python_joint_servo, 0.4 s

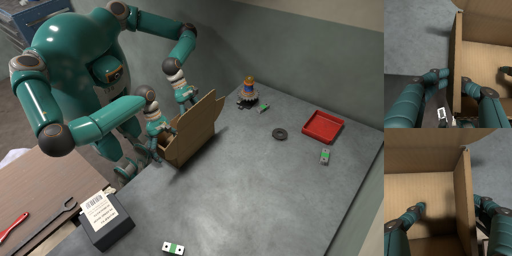R joints 80 49 -74 111 -121 91 4, 475 -149 875, 31 -18 -93, -26 -96 10, 87, tips 0 -53 146, 12 51 147, -12 51 146. L joints 68 43 -62 113 -136 78 -21, 496 44 879, 47 -20 -86, -23 -97 10, 5, tips 0 17 143, 12 -5 145, -12 -6 145. Torso joints 473. Base. Camera 896 -593 1614, -38 57 -72, 88 46 -10
right.servo_j([1.389, 0.860, -1.288, 1.945, -2.116, 1.591, 0.069])
right.gripper.move(0.087)
right.move_thumb(0.000, -0.053, 0.146)
right.move_index(0.012, 0.051, 0.147)
right.move_middle(-0.012, 0.051, 0.146)
left.servo_j([1.184, 0.742, -1.077, 1.965, -2.372, 1.358, -0.362])
left.gripper.move(0.005)
left.move_thumb(0.000, 0.017, 0.143)
left.move_index(0.012, -0.005, 0.145)
left.move_middle(-0.012, -0.006, 0.145)
torso.move(0.473)
base.move(0.000, 0.000, 0.000)

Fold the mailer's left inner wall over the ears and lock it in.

right.servo_j([1.467, 0.890, -1.248, 2.026, -2.038, 1.695, 0.083])
right.gripper.move(0.080)
right.move_thumb(0.000, -0.050, 0.145)
right.move_index(0.012, 0.047, 0.147)
right.move_middle(-0.012, 0.047, 0.147)
left.servo_j([1.181, 0.736, -1.076, 1.966, -2.372, 1.348, -0.359])
left.gripper.move(0.000)
left.move_thumb(0.000, 0.010, 0.141)
left.move_index(0.012, 0.001, 0.143)
left.move_middle(-0.012, 0.006, 0.140)
